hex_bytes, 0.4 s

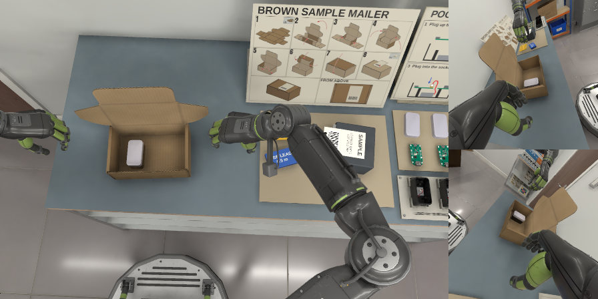R 21 859 287, -2 100 1, -98 -2 22, 69, tips 15 5 124, 21 88 125, 3 89 125, -12 89 122, -26 88 110. L -423 845 278, 7 98 -16, -93 1 -38, 28, tips 15 -25 124, 21 -68 125, 4 -68 125, -12 -69 122, -27 -71 109. Base. Camera 1014, 0 95 31, 100 0 0

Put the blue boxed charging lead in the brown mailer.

7905CE81D8347F9B11493800800800800800800800800800800800800800800800800800800800800800B4E800800800800800800800800800800800800800800800800800800
